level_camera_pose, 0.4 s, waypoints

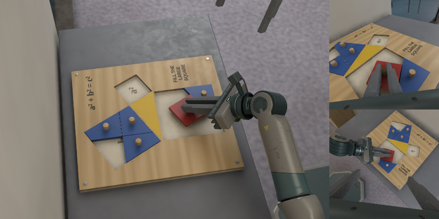R 198 872 939, -29 90 -32, -70 3 71, 128. L 72 1111 830, -71 56 42, 51 0 86, 14. Camera 1955, 0 81 59, 100 0 0
R549718485471590468430503571128 L518778458429556542551500586014

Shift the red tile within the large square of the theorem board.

R549718485471590468430502571128 L518779458429556543551500586000
